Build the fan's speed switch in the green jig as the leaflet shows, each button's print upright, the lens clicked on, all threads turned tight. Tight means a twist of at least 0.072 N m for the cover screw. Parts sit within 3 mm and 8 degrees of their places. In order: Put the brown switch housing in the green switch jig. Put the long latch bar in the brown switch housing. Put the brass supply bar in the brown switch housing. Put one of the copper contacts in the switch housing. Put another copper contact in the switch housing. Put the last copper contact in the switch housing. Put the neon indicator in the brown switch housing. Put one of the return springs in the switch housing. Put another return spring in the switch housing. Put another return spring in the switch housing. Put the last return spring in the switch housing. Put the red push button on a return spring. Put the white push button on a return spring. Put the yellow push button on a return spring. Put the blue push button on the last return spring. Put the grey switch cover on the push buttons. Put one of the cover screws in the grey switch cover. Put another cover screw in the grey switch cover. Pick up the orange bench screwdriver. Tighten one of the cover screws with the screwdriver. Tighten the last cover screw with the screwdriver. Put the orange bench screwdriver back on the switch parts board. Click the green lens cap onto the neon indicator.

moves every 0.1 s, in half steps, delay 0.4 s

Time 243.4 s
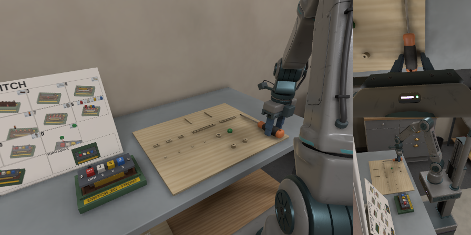C529 R583602396500600501588499548046e561485332

R501458497
R497458499
R482448500
R462438504500500500485
R432454508
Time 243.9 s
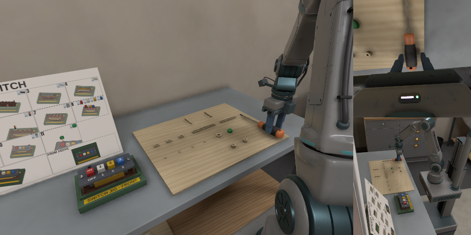C529 R583598396500600501588499548046e560483330

R406480510
R394496512
R394506512
R403528512
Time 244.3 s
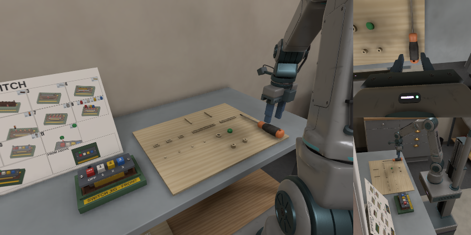C529 R579586397500600501588499548040e558481323

R418550511
R447560507
R476558501
R495538498501498502500
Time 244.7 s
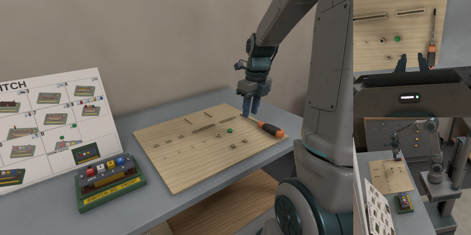C529 R557584400500600501588499548031e553480321

R499514498
R501500497500500500500
hold
hold
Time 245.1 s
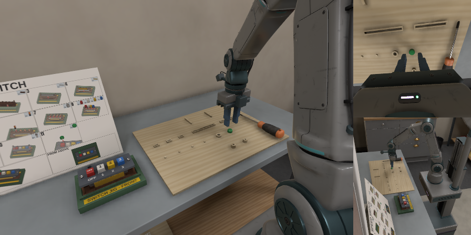C529 R545595401500600501588499548031e550483329

R503510501
R501518502
R501524502
R502526499
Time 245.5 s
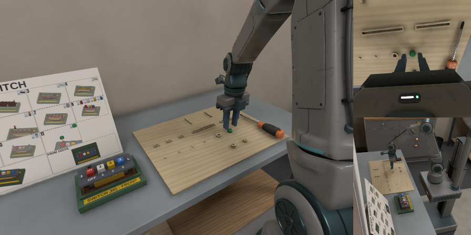C529 R544597401500600501587499548031e550483330

R501518497
hold
R501500497
R502500499500500500469
